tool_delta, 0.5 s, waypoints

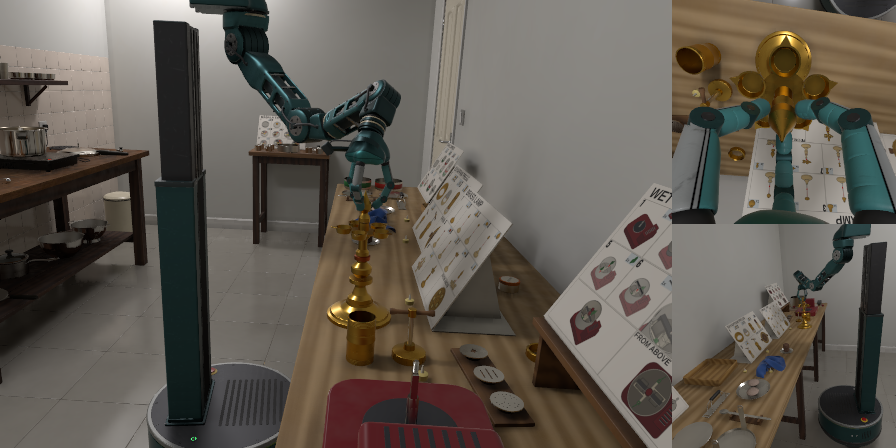R 76 252 1117, -1 100 0, 43 0 90, 31, tips 0 -25 152, 19 11 152, -21 12 152. Base. Camera 535, 1 26 96, 100 -4 0

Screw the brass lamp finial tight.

R500499501501499393506t500498500i504502501m498502501 B500500500
